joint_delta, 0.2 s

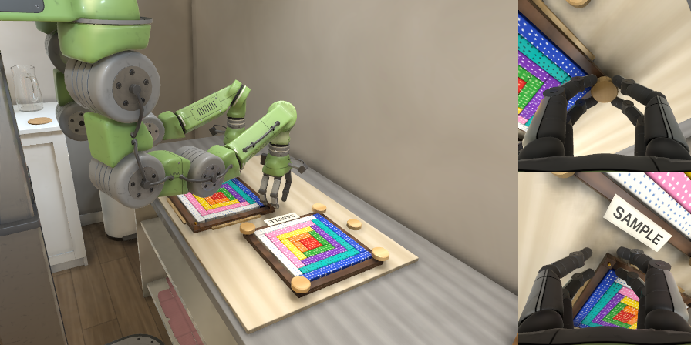R joints -17 3 60 46 127 138 -64, 536 -56 53, 0 0 -100, -88 -48 0, 34, tips 19 -25 147, 18 25 147, -18 25 147, -18 -25 147. L joints -1 -3 64 49 124 143 -12, 536 186 59, 0 0 -100, 74 68 0, 20, tips 19 18 146, 18 -18 146, -18 -18 145, -18 18 145. Torso joints 672. Base. Camera -56 -837 594, 51 75 -42, 84 -54 5

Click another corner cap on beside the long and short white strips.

R500501510494492512492501t500501500i500499500m500500500r500500500 L500500500500500500500485t499495498i503507497m503509497r503491497 B500500500
